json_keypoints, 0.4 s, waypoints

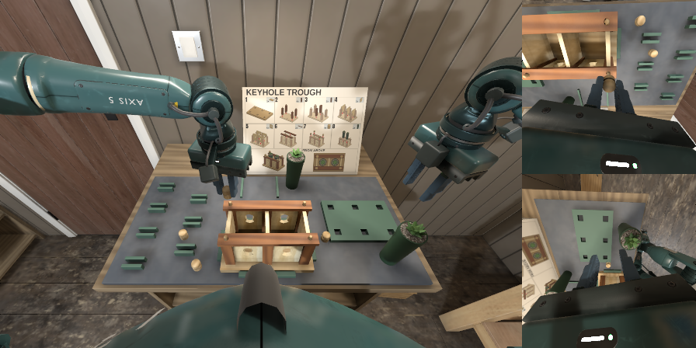R 399 -325 230, 0 0 -100, -97 -26 0, 37. L 420 77 196, 0 -1 -100, 25 97 -1, 21. Base. Head 0 45. Camera 111 0 556, 71 0 -71, 0 -100 0
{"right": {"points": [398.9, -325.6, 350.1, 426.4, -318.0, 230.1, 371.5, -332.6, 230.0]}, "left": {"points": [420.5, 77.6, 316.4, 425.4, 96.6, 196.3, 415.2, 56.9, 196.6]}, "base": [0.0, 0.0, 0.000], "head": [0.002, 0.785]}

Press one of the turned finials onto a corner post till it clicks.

{"right": {"points": [398.9, -325.4, 350.3, 426.5, -317.8, 230.4, 371.6, -332.4, 230.3]}, "left": {"points": [421.4, 77.1, 305.4, 423.8, 85.5, 185.3, 418.8, 66.1, 185.5]}, "base": [-0.2, 0.2, 0.000]}
